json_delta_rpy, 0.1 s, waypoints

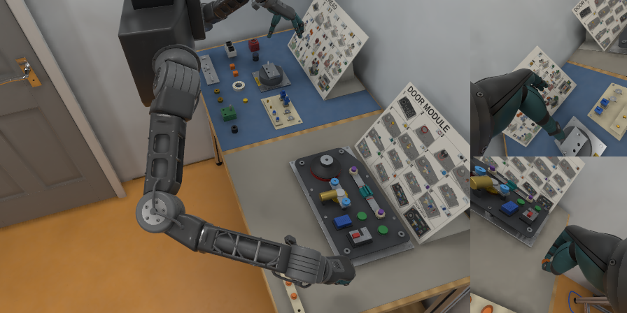R 384 -652 88, 0 -1 -100, 98 17 0, 0, tips 15 36 124, 16 58 126, 7 44 64, -10 42 56. L 417 252 254, 0 0 -100, -98 20 0, 96, tips 15 12 123, 21 -106 124, 4 -106 125, -13 -107 122. Base. Camera 161 -1026 1097, 0 64 -77, 99 -10 -8

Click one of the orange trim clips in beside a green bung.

{"right": {"position": {"x": 51.1, "y": 25.5, "z": -1.0}, "rotation": {"roll": 0.5, "pitch": 0.0, "yaw": 0.0}, "thumb": {"thumb_x": 1.6, "thumb_y": 14.5, "thumb_z": -4.8}, "index": {"index_x": 2.4, "index_y": -14.0, "index_z": -4.9}, "middle": {"middle_x": 0.0, "middle_y": 1.0, "middle_z": -1.7}, "ring": {"ring_x": 0.0, "ring_y": 0.5, "ring_z": -0.5}}, "left": {"position": {"x": -0.2, "y": 0.0, "z": -0.1}, "rotation": {"roll": 0.1, "pitch": 0.0, "yaw": 0.7}}, "base": {"forward": 0.4, "left": -0.1, "turn_left": 0.0}}
